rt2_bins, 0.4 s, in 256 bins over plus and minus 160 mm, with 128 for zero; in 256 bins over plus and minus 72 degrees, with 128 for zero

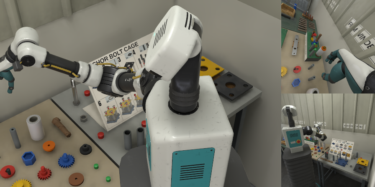R 530 -454 350, 11 -1 -99, 99 -1 11, 41, tips 15 19 125, 24 74 126, 6 75 126, -10 40 66, -21 39 60. Base. Camera 147 637 1237, -7 -75 -66, -99 11 -2

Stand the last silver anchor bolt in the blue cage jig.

0 103 94 107 128 128 99 146 128 128 128 128 128 128 128 128 128 128 128 128 128 128 128 128 128 128
